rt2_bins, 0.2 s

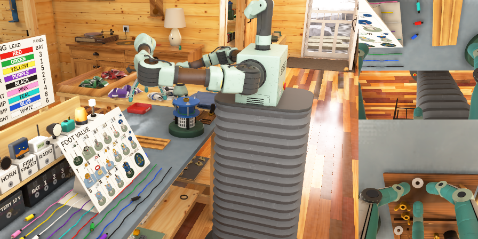R 566 -411 835, 0 0 -100, -50 -87 1, 31, tips 0 -23 147, 20 11 147, -21 12 146. L 513 135 1083, 0 0 -100, 48 -88 0, 142, tips 0 88 144, 76 -44 143, -76 -44 143. Base. Camera -229 1597 1601, 35 -86 -36, -93 -37 -1

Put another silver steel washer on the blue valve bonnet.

0 128 128 124 129 128 128 200 128 128 128 128 128 128 128 128 128 128 128 128 128 128 128 0 128 128 128 128 128 128 128 128 128 128 128 128
